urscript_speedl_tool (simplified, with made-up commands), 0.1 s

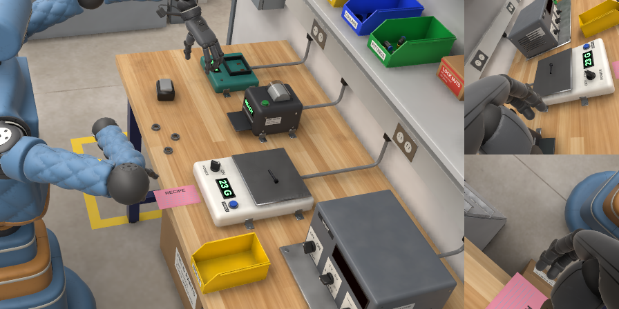R -94 1270 1251, 80 55 23, -47 83 -31, 57, tips 17 10 124, 27 84 125, 6 83 125, -16 83 121. L 25 1076 1611, 1 100 0, -76 1 65, 76, tips 16 0 124, 28 -93 125, 6 -93 125, -17 -93 121. Camera 1346, 8 67 74, 99 -12 0

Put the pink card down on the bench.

right: speedl(in_tool([0.000, -0.008, -0.008, -0.06, -0.02, 0.00]), a=5)
right: rq_move(104)
right: set_thumb([0.000, 0.000, 0.000])
right: set_index([0.000, 0.000, 0.000])
right: set_middle([0.000, 0.000, 0.000])
right: set_ring([0.000, 0.000, 0.000])
left: speedl(in_tool([0.000, 0.000, 0.000, 0.00, 0.00, 0.00]), a=5)
left: rq_move(53)
left: set_thumb([0.000, 0.000, 0.000])
left: set_index([0.000, 0.000, 0.000])
left: set_middle([0.000, 0.000, 0.000])
left: set_ring([0.000, 0.000, 0.000])
